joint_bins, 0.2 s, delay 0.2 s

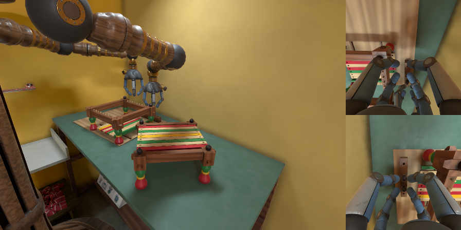R joints 16 78 -95 66 80 -80 -74, 805 -36 124, 0 0 -100, -58 82 0, 36, tips 0 -28 179, 28 0 178, 0 28 179, -28 0 178. L joints 27 81 -91 74 82 -86 -98, 810 135 193, 0 0 -100, 82 58 0, 36, tips 0 28 179, 28 0 179, 0 -28 178, -28 0 179. Torso joints 387. Base. Camera -201 -662 517, 85 39 -37, 43 -90 3

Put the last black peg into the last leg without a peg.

127 124 127 124 125 131 126 47 128 128 128 128 128 128 128 128 128 128 128 128 128 128 128 128 128 128 128 46 128 128 128 128 128 128 128 128 128 128 128 128 128 128 128 128
